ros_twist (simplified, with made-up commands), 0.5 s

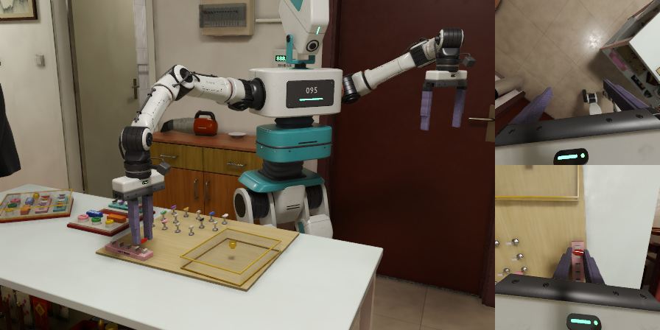R 407 -686 66, 0 0 -100, 43 -90 0, 27. L 521 235 312, 0 0 -100, 0 -100 0, 128. Base. Camera 1497 -923 538, -87 43 -25, 44 90 0

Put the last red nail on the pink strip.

right_twist: {linear: {x: -0.055, y: -0.038, z: 0.016}, angular: {x: 0.00, y: 0.00, z: -1.88}}
right_gripper: {position: 0.024}
left_twist: {linear: {x: 0.000, y: 0.000, z: 0.000}, angular: {x: 0.00, y: 0.00, z: 0.00}}
left_gripper: {position: 0.128}
cmd_vel: {linear: {x: 0.000, y: 0.000}, angular: {z: 0.000}}
